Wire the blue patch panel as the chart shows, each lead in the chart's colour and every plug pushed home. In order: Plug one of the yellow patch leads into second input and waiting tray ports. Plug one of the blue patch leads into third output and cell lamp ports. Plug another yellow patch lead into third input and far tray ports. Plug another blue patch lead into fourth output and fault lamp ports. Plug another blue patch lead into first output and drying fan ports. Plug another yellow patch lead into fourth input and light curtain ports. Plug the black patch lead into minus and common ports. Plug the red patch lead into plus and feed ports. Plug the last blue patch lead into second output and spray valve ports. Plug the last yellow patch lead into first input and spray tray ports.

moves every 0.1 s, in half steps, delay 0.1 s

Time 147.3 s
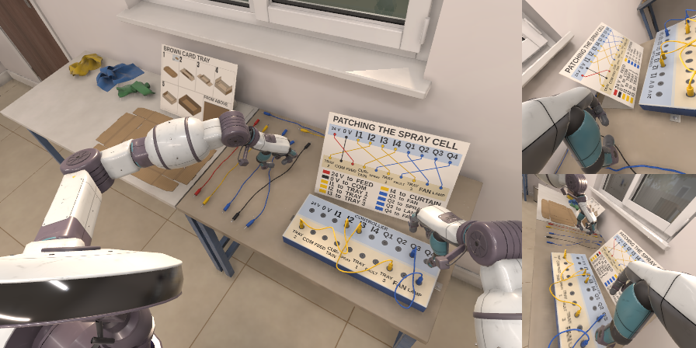C551 R572717349494600501479497598049t521511654i522606655m509554593e578697216 L479741445497599513403500476010t524464633i526420635m508445593e345688407

L463560557
L469556549
L473548540
L482534529
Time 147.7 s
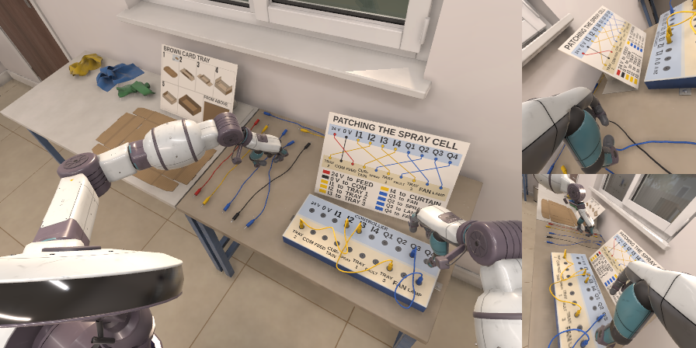C551 R572717349494600501479498598049t521511654i522606655m509554593e578697216 L473753456497599513403500476010t524464633i526420635m508445593e342691405

L489522519
L497510508
hold
hold
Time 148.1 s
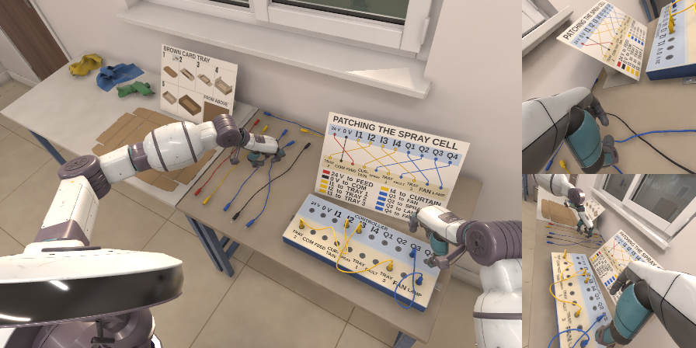C551 R572717349494600501479498598049t521511654i522606655m509554593e578697216 L471756458497599513403500475010t524464633i526420635m508445593e342692404

hold
hold
Rt501503497i500496497 L500512500
Rt501507490i501493491 L499528502
Rt502511483i502491486 L499544502
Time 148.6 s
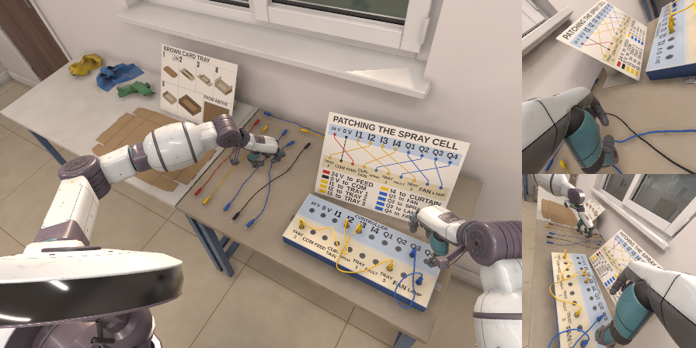C551 R572717349494600501479497598045t522513652i522602653m509554593e578697216 L471758458497599513403500475010t524464633i526420635m508445593e342693404

Rt502509483i503492484 L500552500e505514496
Rt501508490i502492490 L500552500
Rt501508496i501497496 L499546502
Rt500504499i500497499 L498536499
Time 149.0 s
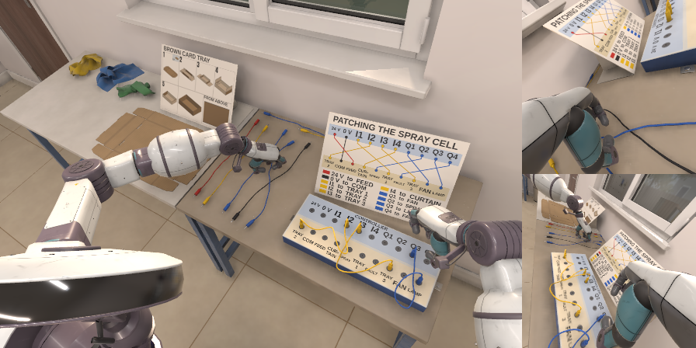C551 R572717349494600501479498598026t524526634i525590635m509554593e578697216 L471769459497599513403500475010t524464633i526420635m508445593e344697403

Rt500500499i500496500 L500526500
L502516501
Rt500502500 L500512500
Rt500502500i500499499
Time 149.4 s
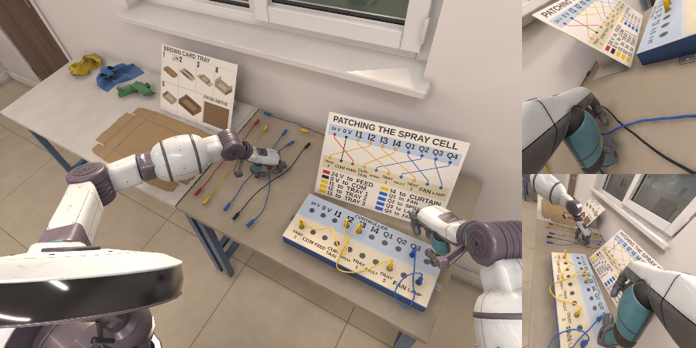C551 R572717349494600501479498598023t524527633i525587635m509554593e578697216 L471774459497599513403500475010t524464633i526420635m508445593e345699403

Rt500504499i500497498m500500497
Rt500501500i500499500m500500501
Ri500499500m500500501
Ri500501501 Li500501500
Lt500496500i500504500
hold
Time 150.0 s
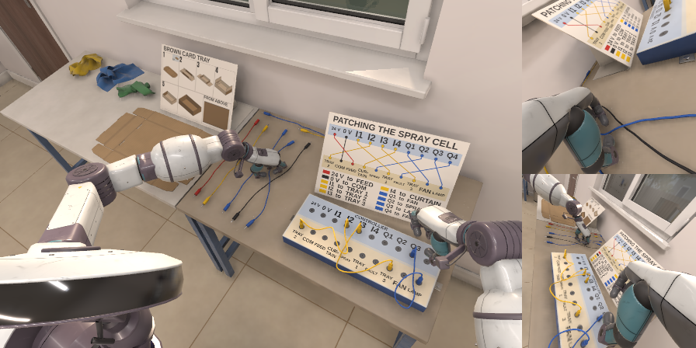C551 R572717349494600501479498598019t524530633i525585635m509554593e578697216 L471774459497599513403500475010t524464633i526421635m508445593e345699403

Ri500501500 Li501504501
Lt500497500i501504501
Li500504501
Lt500497500i500504500
